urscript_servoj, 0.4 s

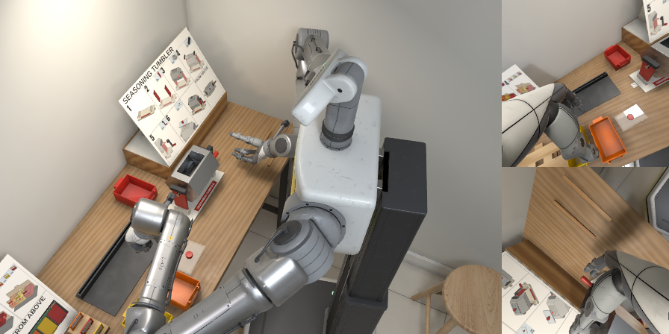R joints 19 71 -103 121 -41 -79 -52, 372 -393 137, 98 -22 -1, -3 -8 -100, 100, tips 9 -7 134, 26 109 135, 6 109 135, -11 44 71. L joints 53 51 -72 132 49 -83 81, 485 110 247, -35 1 -94, -92 17 35, 47, tips 11 -7 134, 16 -94 136, 6 -47 80, -11 -44 71. Torso joints 887. Base. Camera 94 714 1499, 12 -59 -80, -98 -19 0
servoj([0.3314, 1.2342, -1.7981, 2.1120, -0.7199, -1.3828, -0.9020]) # right
rq_move(9) # right
set_thumb([0.009, -0.007, 0.134]) # right
set_index([0.026, 0.109, 0.135]) # right
set_middle([0.006, 0.109, 0.135]) # right
set_ring([-0.011, 0.044, 0.071]) # right
servoj([0.9271, 0.8911, -1.2487, 2.3015, 0.8476, -1.4564, 1.4189]) # left
rq_move(140) # left
set_thumb([0.011, -0.007, 0.134]) # left
set_index([0.016, -0.094, 0.136]) # left
set_middle([0.006, -0.047, 0.080]) # left
set_ring([-0.011, -0.044, 0.071]) # left
set_torso([0.887])
set_base([0.000, 0.000, 0.0000])

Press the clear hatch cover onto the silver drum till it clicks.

servoj([0.3298, 1.2349, -1.7977, 2.1112, -0.7243, -1.3864, -0.9008]) # right
set_thumb([0.009, -0.008, 0.134]) # right
set_ring([-0.011, 0.044, 0.070]) # right
servoj([0.7795, 0.7652, -1.4484, 2.2035, 0.3762, -1.1934, 1.1922]) # left
rq_move(190) # left
set_thumb([0.014, -0.022, 0.134]) # left
set_index([0.016, -0.082, 0.136]) # left
set_middle([0.006, -0.047, 0.081]) # left
set_ring([-0.011, -0.043, 0.072]) # left
set_base([0.000, 0.000, -0.0004])
